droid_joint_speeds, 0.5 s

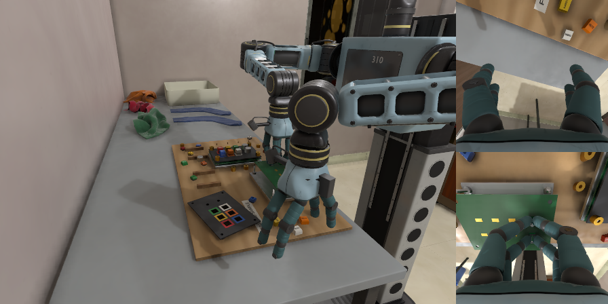R joints 94 24 -101 114 -91 80 0, 364 -20 72, 1 1 -100, 1 -100 -1, 0, tips 19 -7 131, 19 8 131, -19 8 131, -19 -8 131. L joints 105 62 -111 103 -85 81 -123, 471 299 93, 0 0 -100, -95 -31 0, 112, tips 19 66 131, 19 -66 131, -19 -66 131, -19 66 131. Torso joints 645. Base. Camera 693 629 403, -25 -89 -39, -96 27 0

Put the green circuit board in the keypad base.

[-0.01, -0.03, 0.00, -0.08, 0.01, 0.01, -0.06, 1.00, 0.000, 0.000, 0.000, 0.000, 0.000, 0.000, 0.000, 0.000, 0.000, 0.000, 0.000, 0.000, 0.00, 0.00, 0.00, 0.00, 0.00, 0.00, 0.00, 0.00, 0.000, 0.000, 0.000, 0.000, 0.000, 0.000, 0.000, 0.000, 0.000, 0.000, 0.000, 0.000, 0.000, 0.000, 0.000, 0.000]
